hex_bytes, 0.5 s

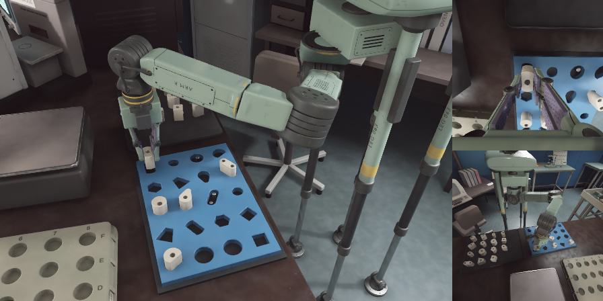R -189 585 704, 0 100 1, 95 0 32, 20. Base. Camera 659, 0 64 77, 100 0 0

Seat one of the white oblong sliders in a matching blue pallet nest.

7F97FF84E80180081DE99800800800
